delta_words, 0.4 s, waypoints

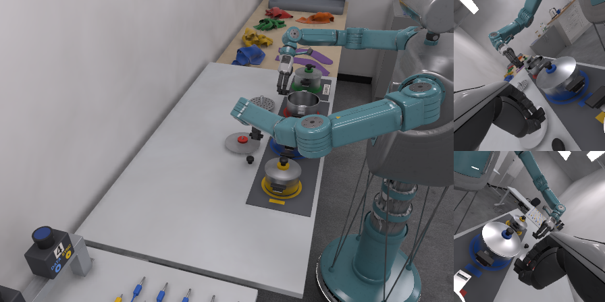R 233 768 1449, -7 98 -17, -34 -18 -92, 14, tips 14 32 124, 21 60 125, 4 61 125. L 108 815 1194, 6 98 17, -29 18 -94, 13, tips 15 -32 125, 22 -59 126, 4 -61 126. Base. Camera 1796, 0 60 80, 100 0 0

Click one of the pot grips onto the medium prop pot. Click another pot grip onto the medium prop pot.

R near 1 tipaway 0 close 13t501512496i500492497m500497499 L near 1 tipaway 0 close 13t501486496i499509497m500504498 B515412437
